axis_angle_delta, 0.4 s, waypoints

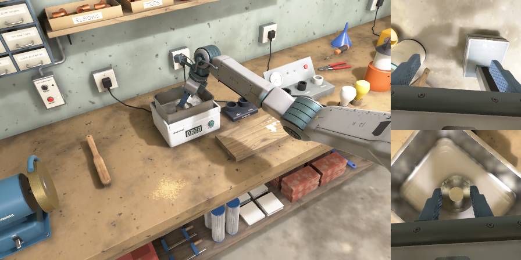R 688 -708 130, 48 -1 -88, 0 -100 1, 44. L 451 377 308, 0 0 -100, 0 -100 0, 110. Camera 359 88 703, 26 -72 -64, -95 -29 -6

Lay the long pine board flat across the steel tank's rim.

right position: -0.9 0.2 3.8; rotation: -0.81 0.08 -0.58 0.3; gripper: 4.7
left position: 0.0 0.0 0.0; rotation: -0.63 -0.55 0.55 0.1
